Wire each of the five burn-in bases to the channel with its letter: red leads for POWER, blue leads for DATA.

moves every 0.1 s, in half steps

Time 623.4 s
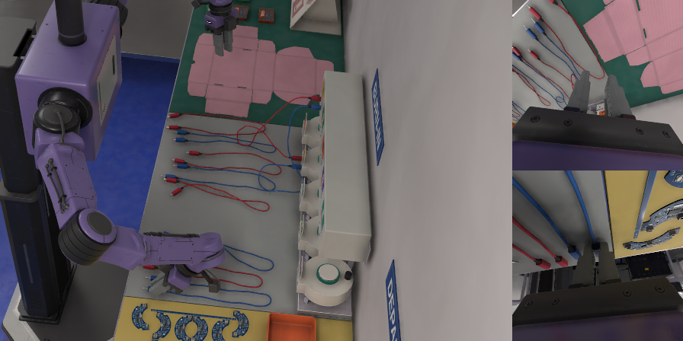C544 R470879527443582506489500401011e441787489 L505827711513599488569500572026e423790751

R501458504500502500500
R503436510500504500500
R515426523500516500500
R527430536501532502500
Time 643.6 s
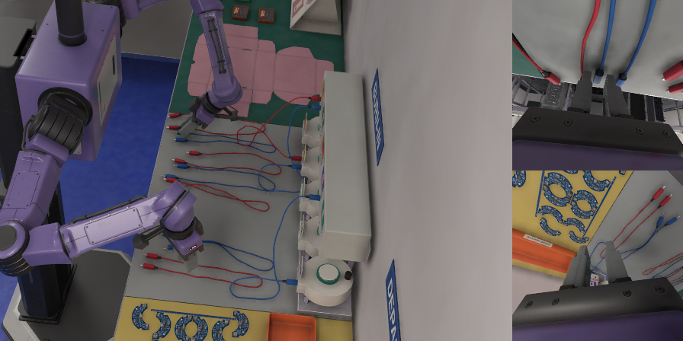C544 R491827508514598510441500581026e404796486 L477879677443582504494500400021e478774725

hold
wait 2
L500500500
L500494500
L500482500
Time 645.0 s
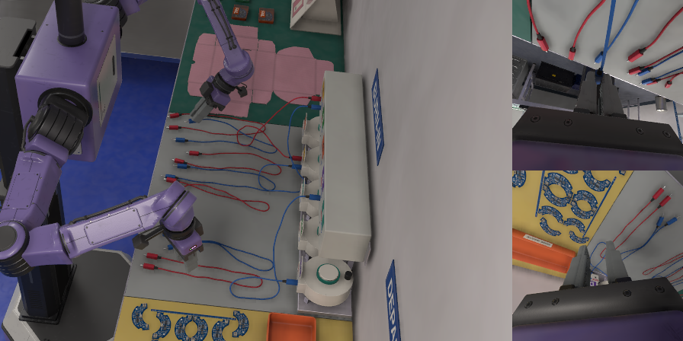C544 R491827508514598511441500581026e404796486 L487862671446582479538501407011e471766732

L597480463499390498500
L600482464499388498500e467502529
L603480467499388498500
L604482471499388498500
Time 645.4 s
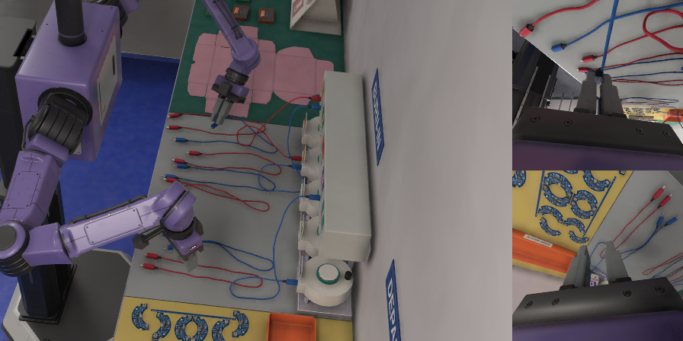C544 R491827508514598511441500581026e404796486 L504858665470582451586501449011e466766735

L606482477499388498500
L607482481499388498500
L607480487499388498500
L605480494500388500500
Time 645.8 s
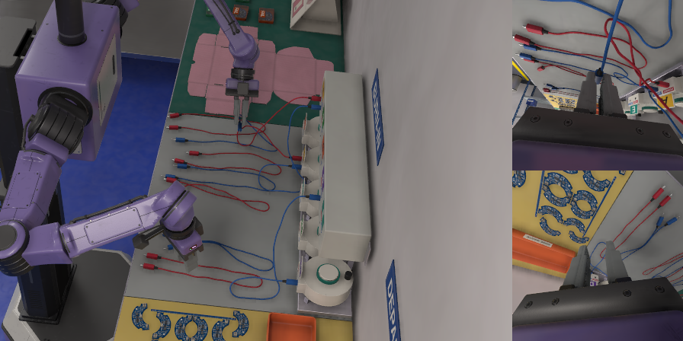C544 R491827508514598510441500581026e404796486 L520856662501582443600501503011e465762735

L604480500500388500500
L602482507502388499500
L602480513501388498500
L598480521503388497500
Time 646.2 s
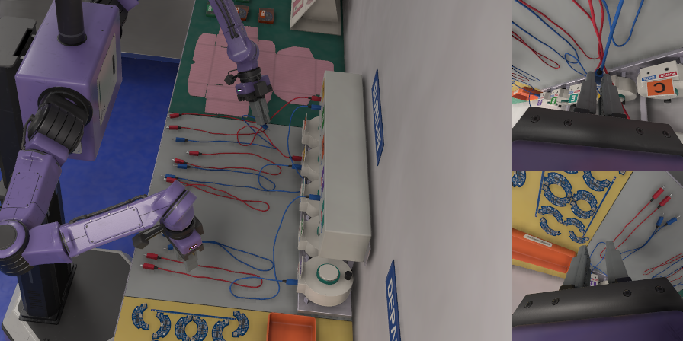C544 R491827508514598510441500581026e404796486 L539852662538582458572502569011e473744717

L585482527503392497500
L569490529503402497500
L557508529503422497500
L547530526501442498500
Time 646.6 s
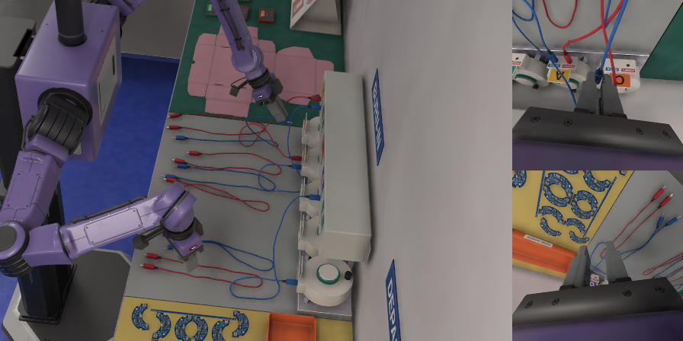C544 R491827508514598510441500581026e404796486 L552851666556582487522500598011e479734683

L536556523502466499500
L525576520
L511580516
L504572513500498500500
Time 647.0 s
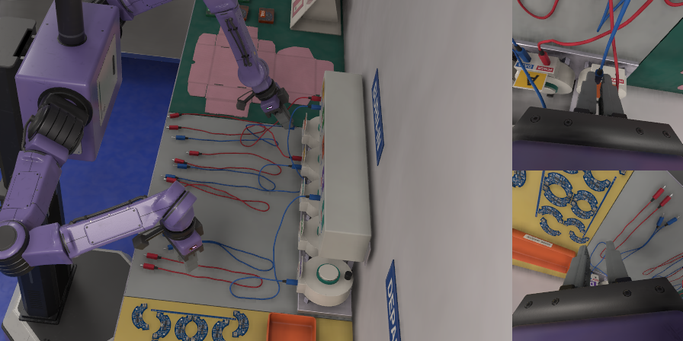C544 R491827508514598510441500581026e404796486 L558861670557582496507500600011e486743674

L499550511
L498530507
L499514504
hold
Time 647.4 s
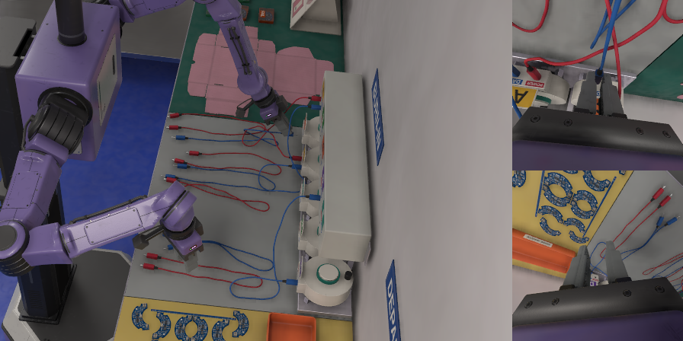C544 R491827508514598511441500581026e404796486 L558868671557582496506500600011e488748675

hold
hold
L500498500
L504496499
L510496497
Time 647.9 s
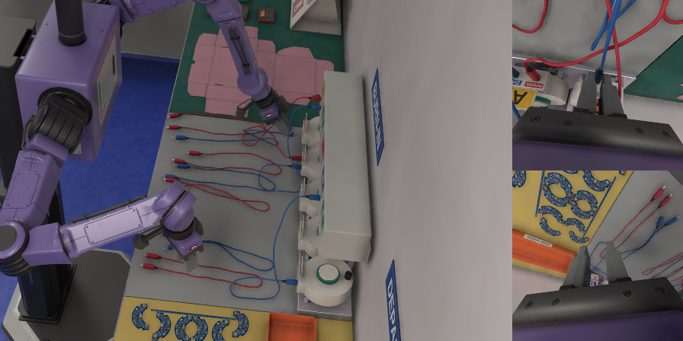C544 R491827508514598511441500581026e404796486 L558868671557582496506500600011e488748675

L516498497
L518500499
L521500500
L523500499499502498500
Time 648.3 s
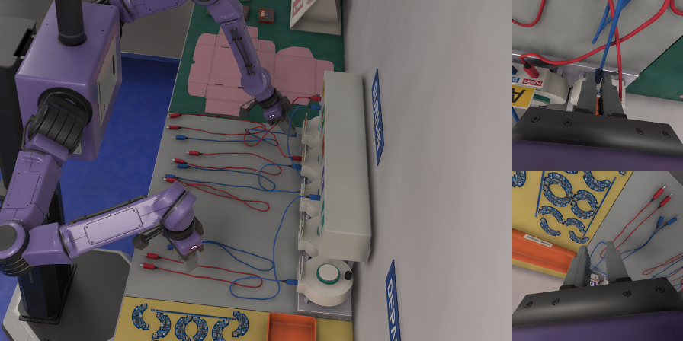C544 R491827508514598511441500581026e404796486 L561868671557582496506500600011e489749675

L527500498
L530500497
L535498498
L535500498500500494500
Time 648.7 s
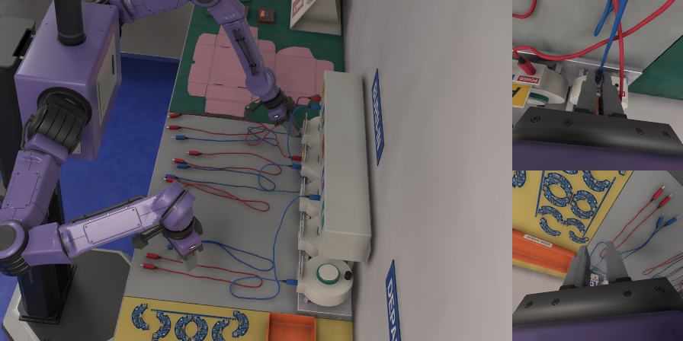C544 R490827508514598510441500581026e404796486 L564868671556583496507500600011e490751676

L535500498498500488500
hold
L529500498500498492500
hold
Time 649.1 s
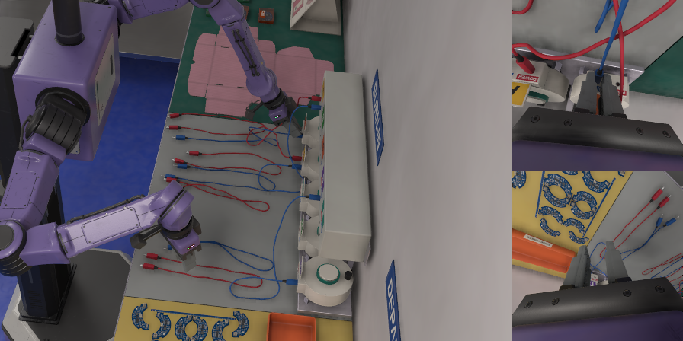C544 R490827508515598511441500581026e404796486 L565868670558581496507500600011e490752676

hold
hold
L515498500499500496500
L504498501499500498500
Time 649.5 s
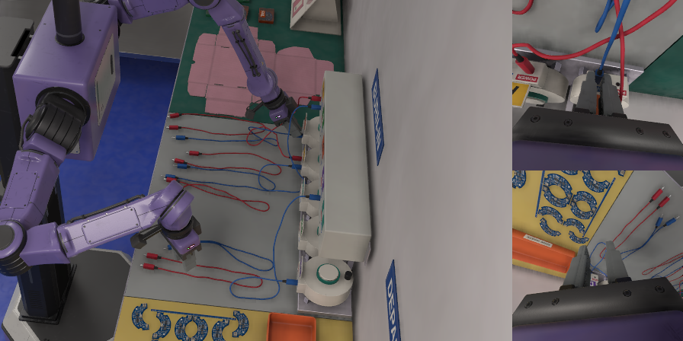C544 R490827508515598511441500581026e404796486 L565868670557582496507500600011e490752675

L500498500500500500500
L502498499499500498515
hold
L500500500
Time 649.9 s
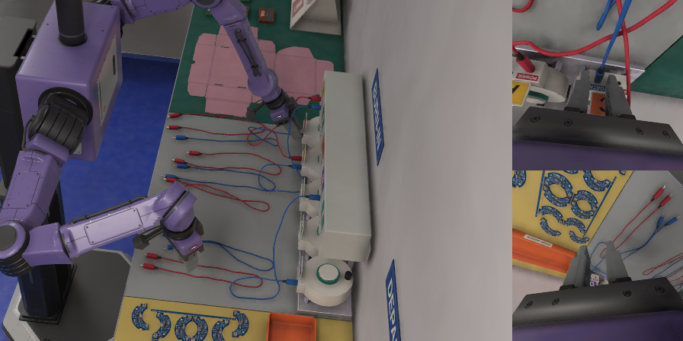C544 R491827508514598511441500581026e404796486 L565868670557582496507500600026e490751675

L498500501500500500500
R501500502 L499500502
hold
R500500500 L500500500
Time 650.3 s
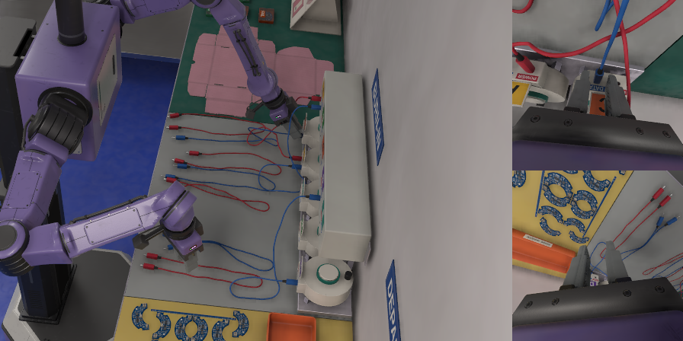C544 R491827508514598510441500581026e404796486 L565868670557582496507500600026e490751675

hold
hold
L500492500
L498482501
L490460501
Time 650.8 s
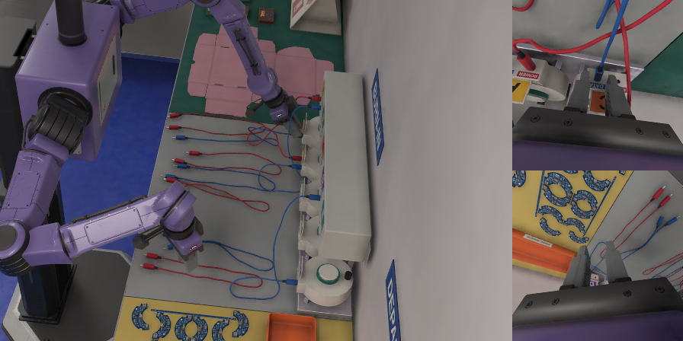C544 R491827508514598511441500581026e404796486 L565866670557582496507500600026e489750675

L476442503
L453436504
L432442504
L414458505
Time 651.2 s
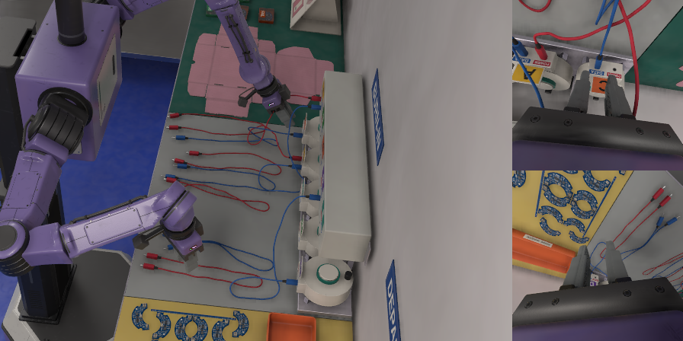C544 R491827508514598511441500581026e404796486 L557856671558582496507500600026e484740676

L402470506500500500494
L392480509
L388484508
L393486507
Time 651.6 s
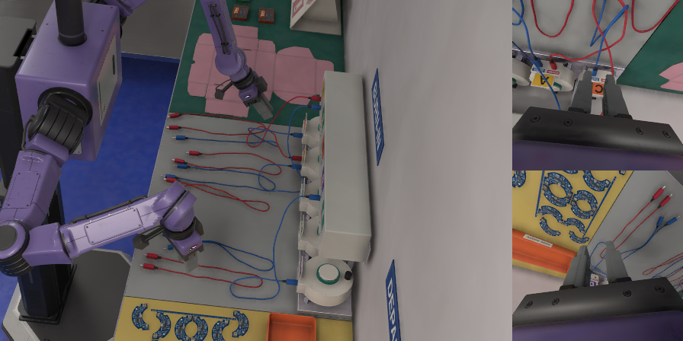C544 R491827508514598511441500581026e404796486 L539852672558582496507500600020e477730676

L410488506
L437492504
L463496503
L484498501
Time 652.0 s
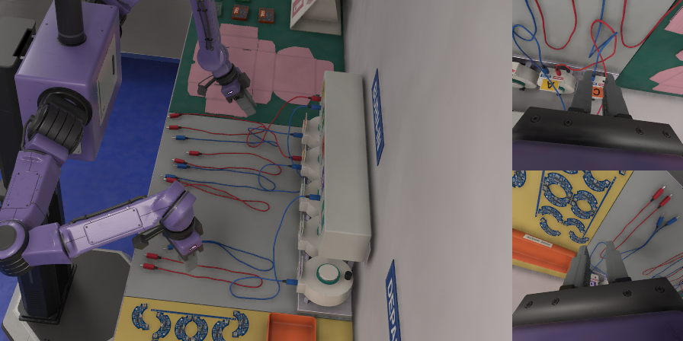C544 R491827508514598511441500581026e404796486 L528851673558582496507500600020e472726676

hold
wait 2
L498500501500504500500
L495502497500512500500
L484506494501530502500
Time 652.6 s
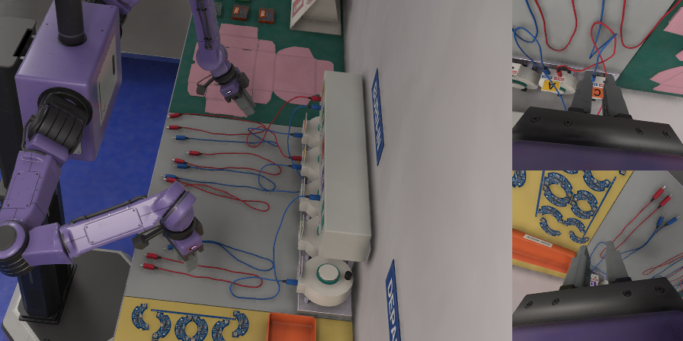C544 R491827508514598511441500581026e404796486 L528851673557582495509500600020e472725678

L471510492501550504500
L453514489502574506500
L440516489502592506500
L433516487502602506500
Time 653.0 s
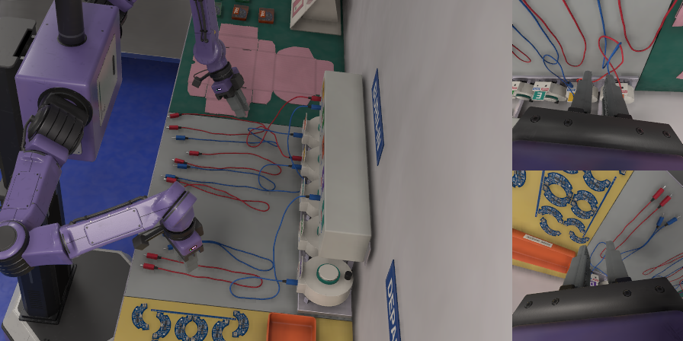C544 R491827508514598511441500581026e404796486 L521853671550583476544500590020e471727696

L431516487502604506503
L430518490506604505500e411622721
L429518492507608502500e405650693
L425520495507612502500e421650641
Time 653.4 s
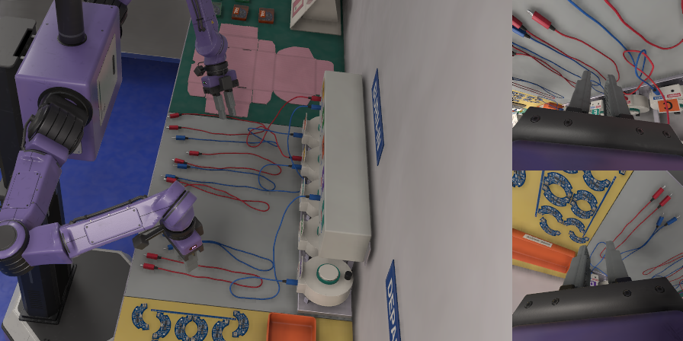C544 R491827508514598511441500581026e404796486 L509856669525586455588499548023e458744732

L423518494505614503503
L422518496507616502500
L422518498506616500500
L421518501508616500500
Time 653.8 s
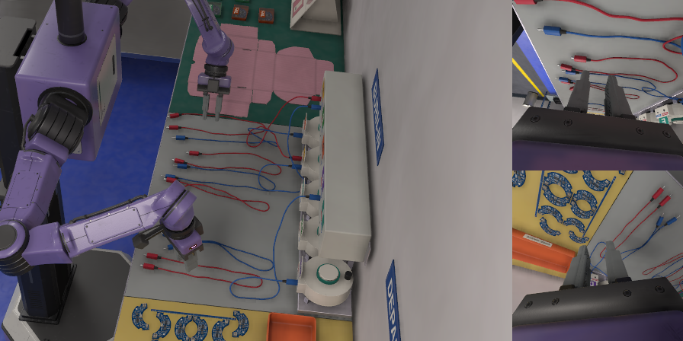C544 R491827508514598511441500581026e404796486 L496859668492588452599499483026e453760742

L421520503506614498500
L425518506506614498500
L429518507505614496500
L437516506505612494500e556494458
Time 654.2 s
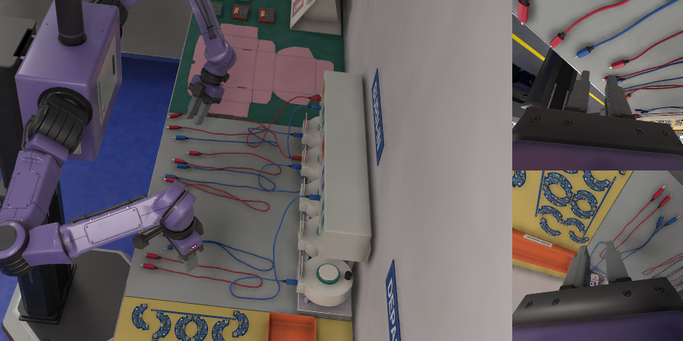C544 R491827508514598510441500581026e404796486 L485862669469589467573500431026e462760737

L446516508505610494500e556496456
L461518508503596495500
L473524508501576496500
L487528506499550498500
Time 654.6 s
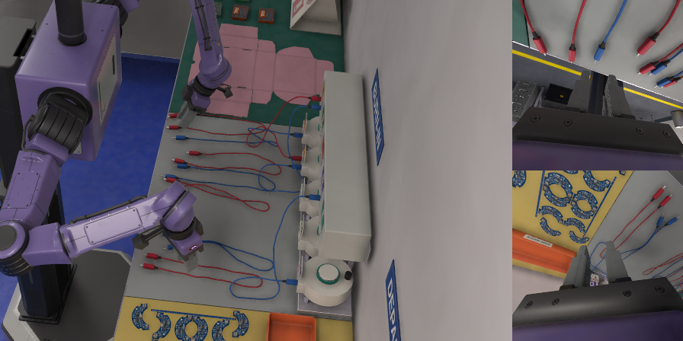C544 R491827508514598510441500581026e404796486 L476865670459591494514500401026e471760730

L495526504499528498500
L501518502
L500510500
hold
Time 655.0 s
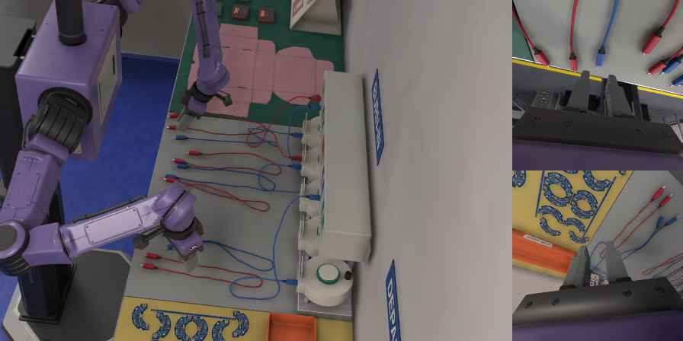C544 R491827508514598510441500581026e404796486 L475869671459591499502500400026e474761727

hold
L500500500500500500500
hold
L500500500501500502500
L500504500501500504497
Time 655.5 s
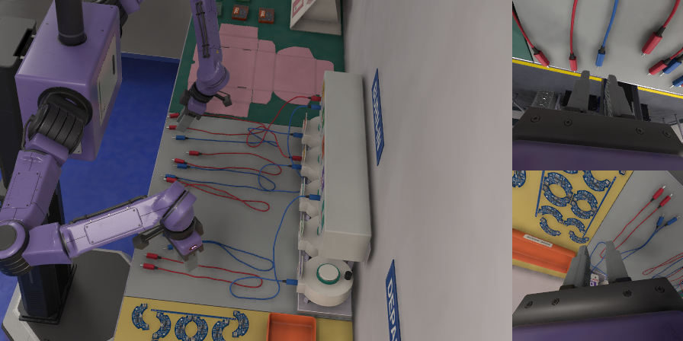C544 R491827508514598511441500581026e404796486 L475869671459591499502500400026e474761727

L502510499501500510500
L504520501499500519500
L506532500499498525500
L506540498498498528500
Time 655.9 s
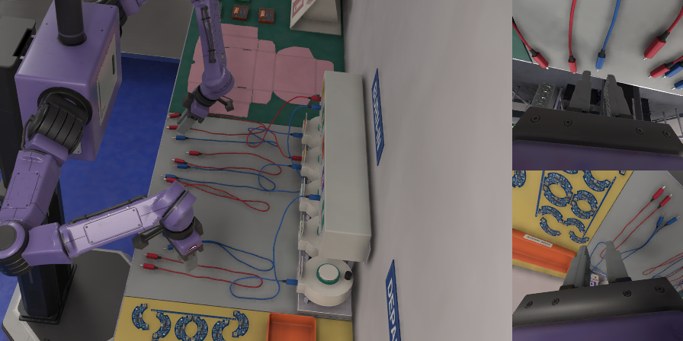C544 R491827508514598510441500581026e404796486 L476872671451587499502500400023e477764724

L504544499500498521500
L502540499500500513500
L500530500
L500518500
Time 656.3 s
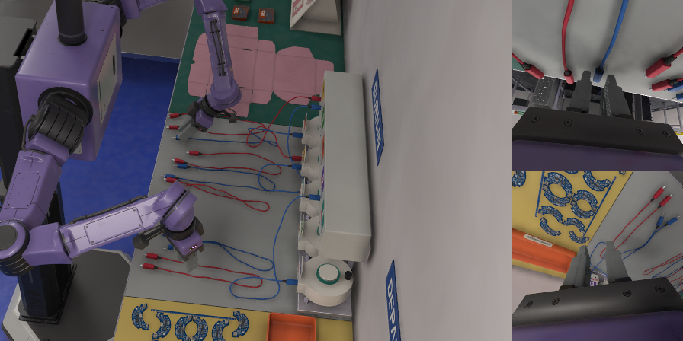C544 R491827508514598510441500581026e404796486 L476879670442582499502500400023e482771720

L500508500
L501504502500500500477
hold
hold
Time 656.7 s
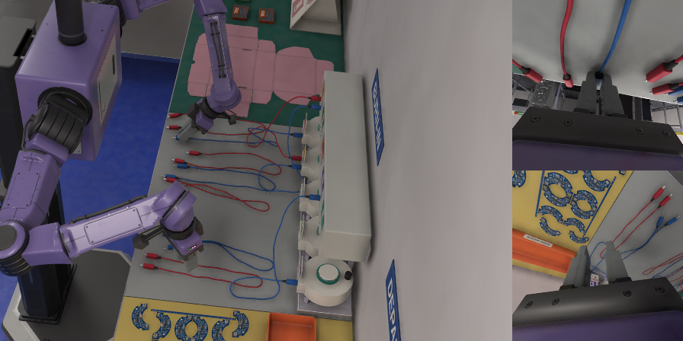C544 R491827508514598511441500581026e404796486 L476880670442582499502500400011e482772720

L500500500
hold
Le489518518
Le480536531
Le470552547
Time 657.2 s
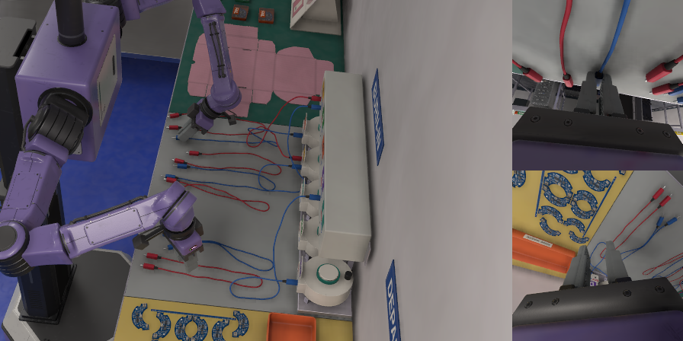C544 R491827508514598511441500581026e404796486 L476880670442582499502500400011e481774722

Re500500500 L500500500e463558544
Le464560540
Le463558536
Le465556529
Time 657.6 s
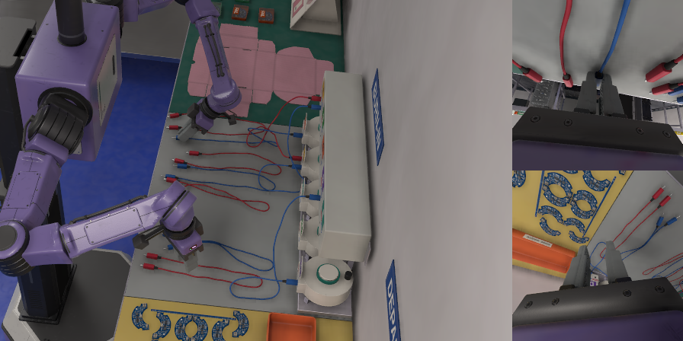C544 R491827508514598511441500581026e404796486 L476880670442582499502500400011e475784729

Le466552525
L501494502
L498484501
L500456500
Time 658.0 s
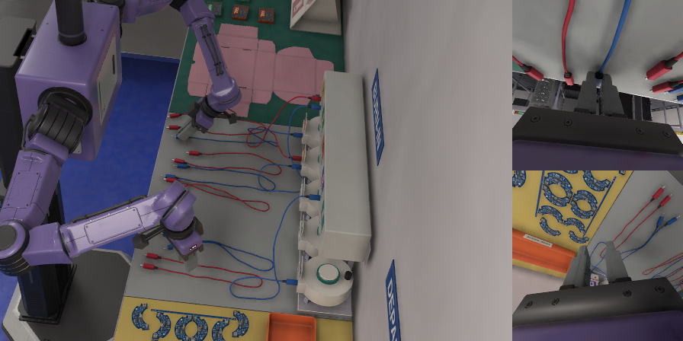C544 R491827508514598510441500581026e404796486 L476879671443582499502500400011e471790732

L501428498500498500500e483474520
L507394489500490500500
L514378477500478500500
L532378453502456501500
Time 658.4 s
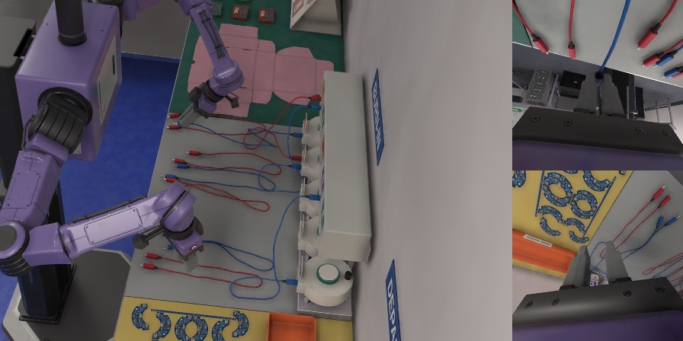C544 R491827508514598511441500581026e404796486 L478862668444582495510500400011e467784736

L550392429503434503500
L569418404503412503500
L583440392503398503500e517484487
L591458385503390503500e517492487
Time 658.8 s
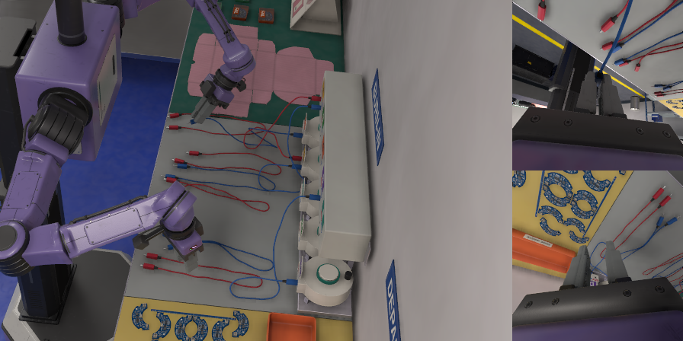C544 R491827508514598511441500581026e404796486 L489848653451582470556503417011e469778735

L595464384503386503500e517492487
L597468383501384504500
L599466385501384502500
L600468387501384502500
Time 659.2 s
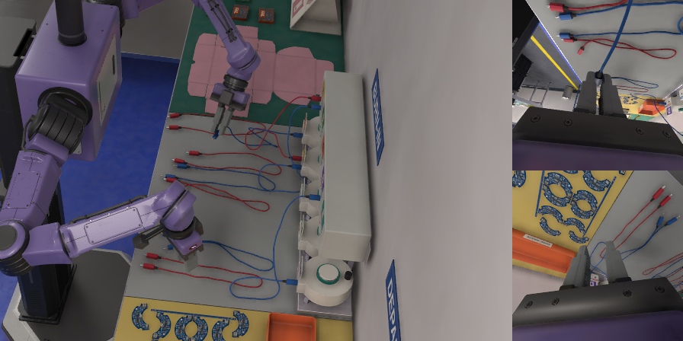C544 R491827508514598510441500581026e404796486 L505843634478582448595507469011e473776731

L601466391499384502500e540458453
L601466392497384503500
L601466397497386503500
L598468402497388503500e551400385
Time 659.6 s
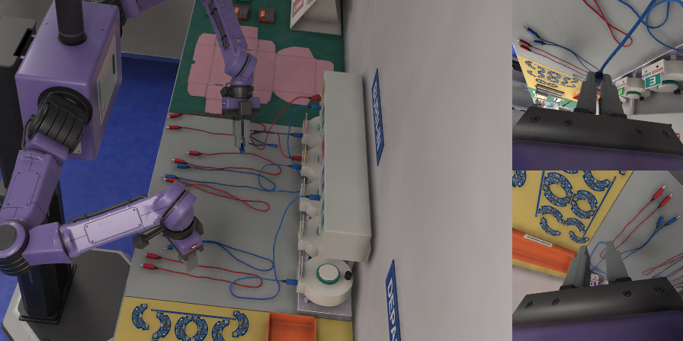C544 R491827508514598510441500581026e404796486 L522837616513582444593509535011e481766721

L598468408497392503500e544398362
L603472417496392501500e535414352
L611474431496390501500e526434344
L617480451496392499500e518456351
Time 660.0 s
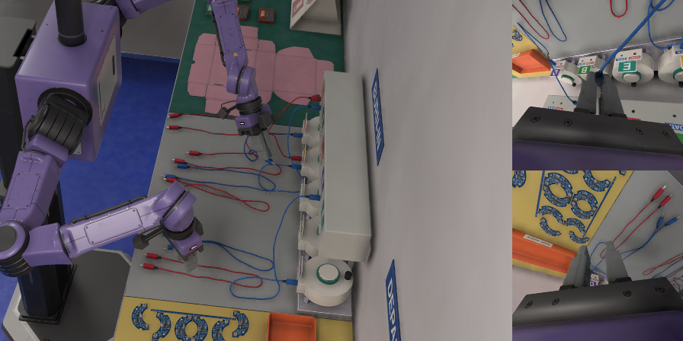C544 R491827508514598510441500581026e404796486 L539833603541582461555512583011e487752697

L617486471496398499500e510472357
L605492487495416497500e505490384
L589496496497438497500e504506415
L563498500499462498500
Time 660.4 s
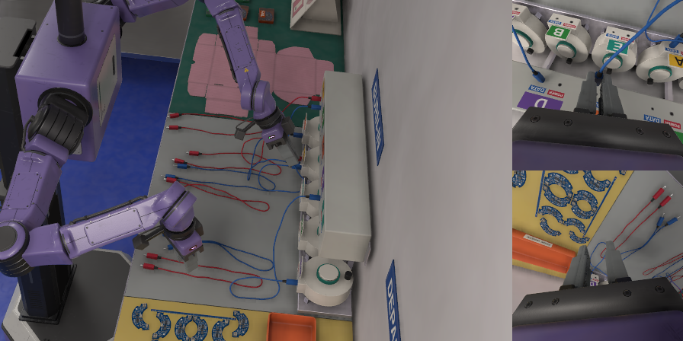C544 R491828508514598511441500581026e404796486 L556832600555581482512514598011e489749677

L538498501
L518500503
L507498502
hold
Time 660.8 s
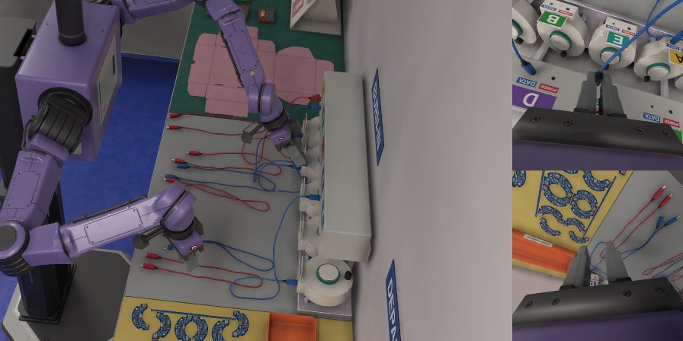C544 R491827508514598510441500581026e404796486 L560832600556581485507514599011e489751673

hold
hold
L508502500
L515502500
L520502498
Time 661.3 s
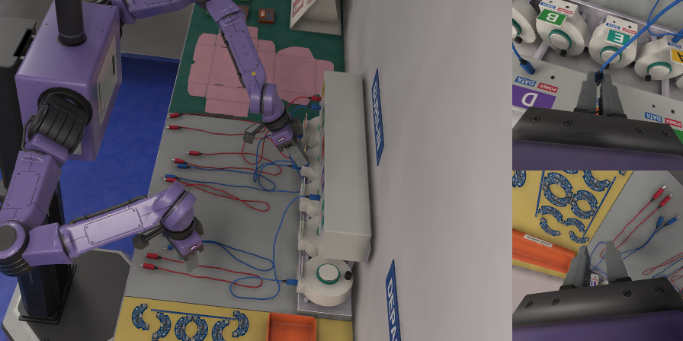C544 R491827508514598511441500581026e404796486 L561832600556581485507513599011e490751673

L522500498
L520500498
L520498498498500499500
L523500499
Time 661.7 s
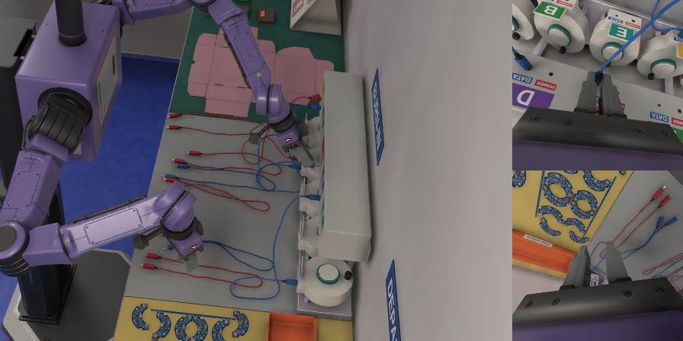C544 R491827508514598511441500581026e404796486 L565832600556581485507514599011e490754672

L527500500499500498500
L534498502
L542500500
L537502499498498494500
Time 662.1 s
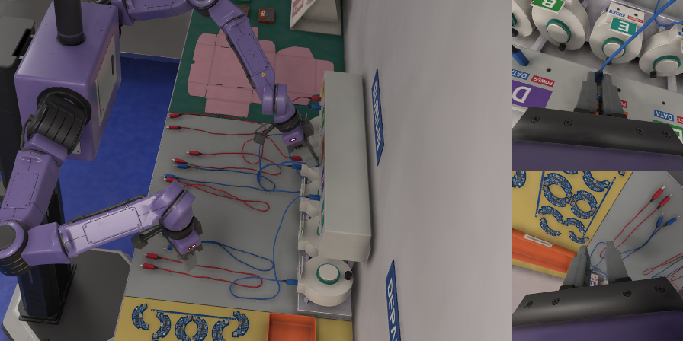C544 R490827508514598510441500581026e404796486 L568831600555582485507514599011e491756671

L535504500499498490500
L532504501
L530502502
hold
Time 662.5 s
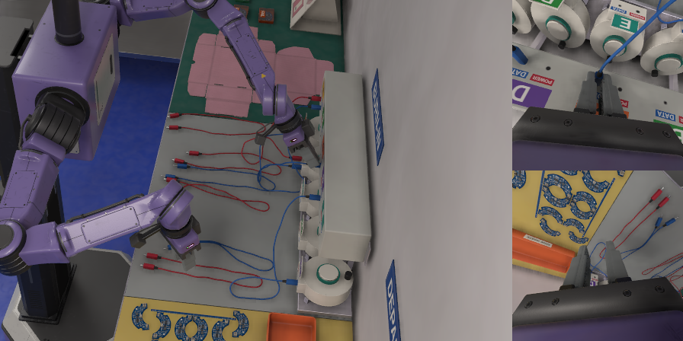C544 R489827508515598510441500581026e404796486 L569832600557581485507514599011e491757670

L530502502499500496500
hold
hold
L530502502500498494500
hold
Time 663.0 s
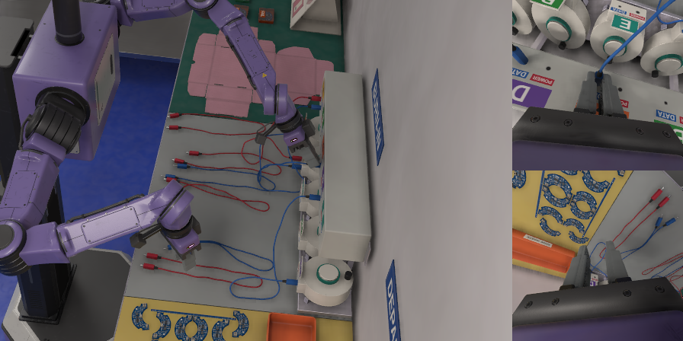C544 R490827508515598510441500581026e404796486 L569832600556581484507514599011e491757670

hold
R507506502500496500500 L517502501499498496500
R504510507500488500500 L504500501499498498500e500496506
R498522521502470499500 L502500499500500500500
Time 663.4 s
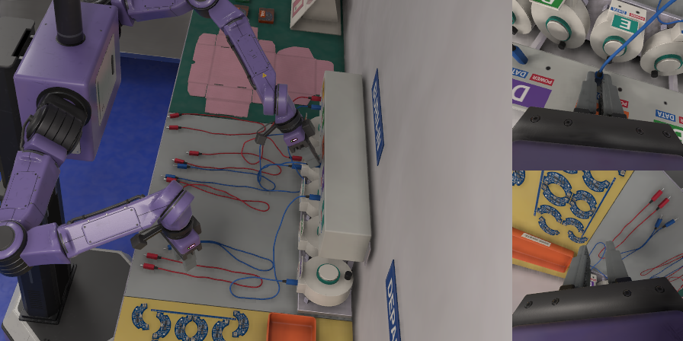C544 R490828509514598511438500579026e403797486 L569832600557581485507514599011e491756670

R489532539504450499500 L502500499500500500510
R475546562505426496500 L502500499500500500509
R465556577509406495500e488544516
R459564585511394495500e491546517 L494500500
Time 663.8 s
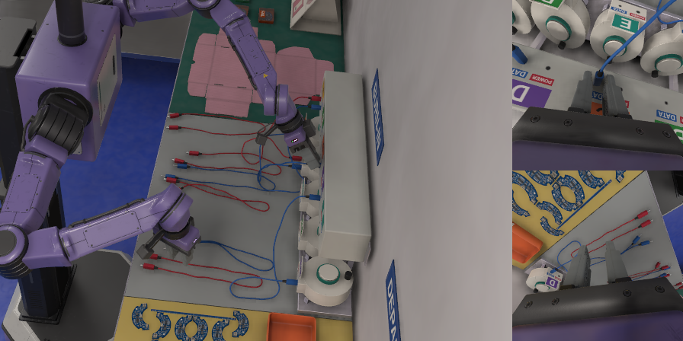C544 R486836519509598520411500545026e402801488 L569832599556581485507514599020e491757671

R457566588511388497500e501528510 L486498502
R456568590512386498500e512502498 L461496503
R455566587513388500500e525466484 L437494506
R459556573511404501500e535442477 L424492510
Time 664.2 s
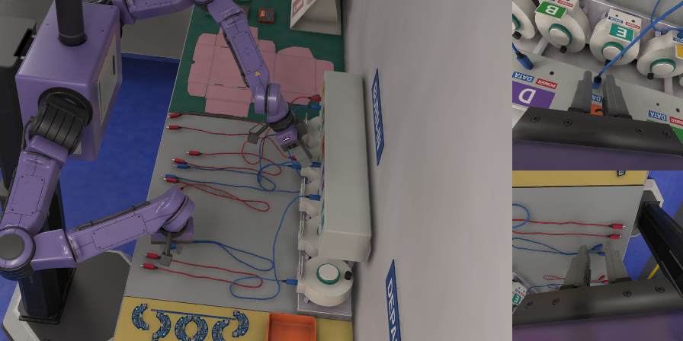C544 R479847534494596528402499481026e403803488 L562831600557581485507514599020e490753673

R467544558509422502500e544420472 L421492515501502502500
R474536545507436502500e558392472 L426494518
R477532540507442502500e584346479 L427494522501504502500
R475536541505436503500e617318501 L424494537501506504500
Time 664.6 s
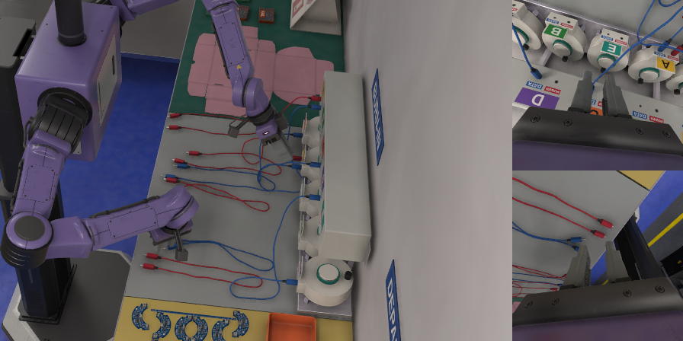C544 R473854542482595527417499445026e413786483 L549830603556581484508514599020e487745677

R471542548506426505500e643334524 L415492559504512507500
R470548559506414507500 L413494585505516511500
R469548564507406508500 L419496614506522513500
R472546554507406508500 L430498636508526514500e452490646
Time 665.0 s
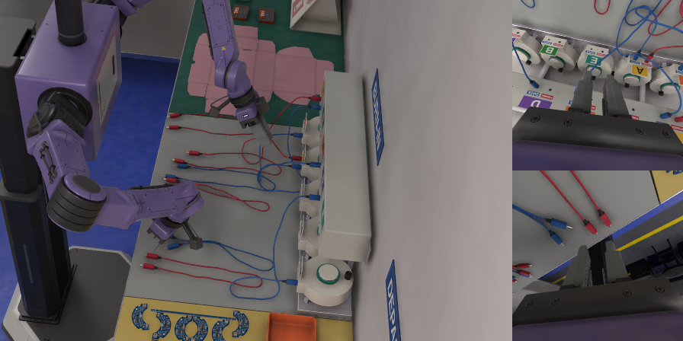C544 R468862550466593516453498412026e438763489 L535829617550584481517512598020e482738691

R480544537506418507500 L440498647509528516500e443508659
R488538522506438505500 L445498652511530517504e431524660
R493532511503462503500 L448500653511530517500e419538656
R497524503 L448500653513530517500e408552646
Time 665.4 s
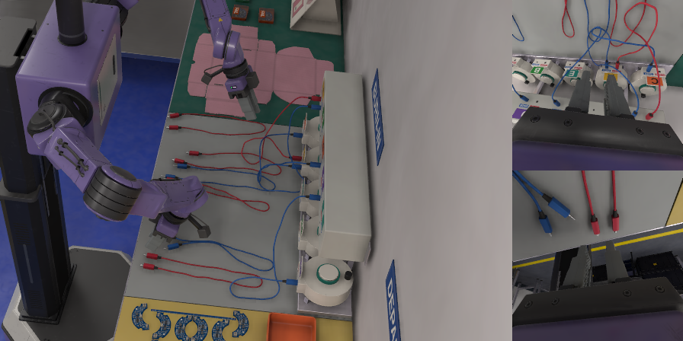C544 R466868554459591505487500401026e453763497 L526828643539589478533509594024e471741718

R500514500500494500500 L448500653513530515500e397566637
L450500655513530515500e389580623
L450500655515530514500e385598610
L450500655515530516503e382624596
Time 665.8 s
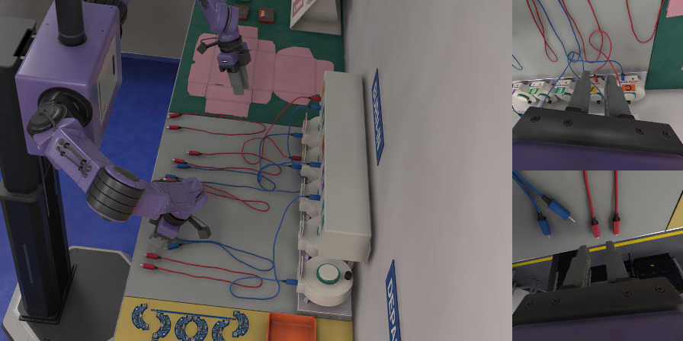C544 R466869554459591505488500401026e455764498 L518828669528594479548505588024e452753740

L450500653515530514500e385662576
L450500653517530514500e393678553
L452502652517528514500e401670525
L454502647518526511500e418632504
